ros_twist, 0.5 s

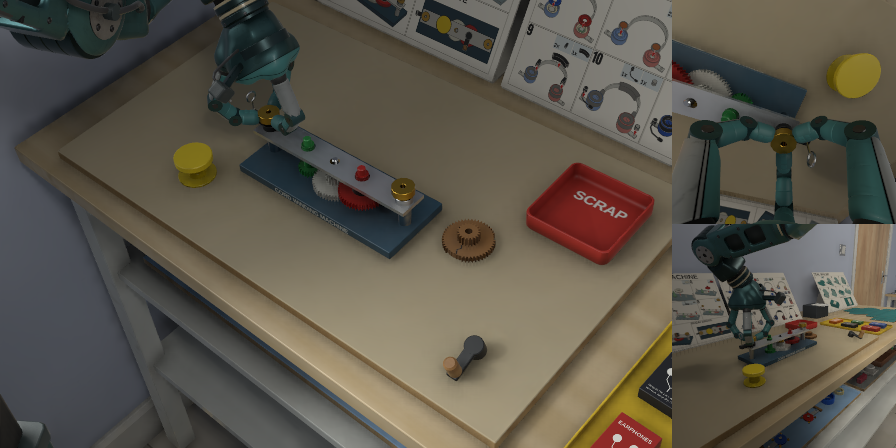R 490 -166 75, 1 -1 -100, 70 72 0, 22, tips 0 -20 135, 17 10 135, -16 9 134. Base. Camera -441 -454 894, 67 16 -72, 13 -99 -9

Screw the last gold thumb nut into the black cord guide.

twist: {linear: {x: 0.000, y: 0.000, z: 0.000}, angular: {x: 0.00, y: 0.00, z: -0.24}}
gripper: {position: 0.024}
thumb: {thumb_x: 0.000, thumb_y: -0.015, thumb_z: 0.007}
index: {index_x: 0.020, index_y: 0.011, index_z: 0.013}
middle: {middle_x: -0.020, middle_y: 0.012, middle_z: 0.011}
cmd_vel: {linear: {x: 0.000, y: 0.000}, angular: {z: 0.000}}
